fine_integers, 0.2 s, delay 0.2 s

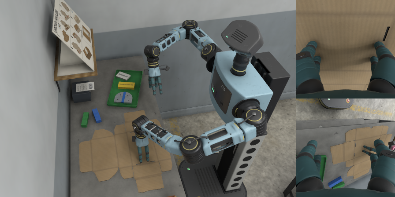R 370 -263 176, 0 42 -91, 0 91 42, 112, tips 19 -66 131, 19 66 131, -19 66 131, -19 -66 131. L 506 20 15, 0 0 -100, 0 100 0, 112, tips 19 67 131, 19 -66 131, -19 -66 131, -19 67 131. Base. Camera 624 830 1249, -13 -69 -72, -98 20 -1
36991,-26285,17607,-16,-30652,-6797,11170,1857,-6600,13110,1857,6597,13110,-1857,6599,13109,-1857,-6589,13113,50583,2028,1457,-36,31399,-6,11170,1858,6668,13080,1857,-6636,13091,-1857,-6630,13094,-1857,6678,13075,0,0,0

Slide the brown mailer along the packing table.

42682,-25399,14943,512,-30625,-9551,8382,1857,-4780,13149,1857,4871,13155,-1857,4873,13154,-1857,-4864,13158,47394,1797,876,-35,31420,36,11170,1855,6610,13104,1857,-6609,13103,-1857,-6609,13103,-1857,6493,13168,1,-25,-1
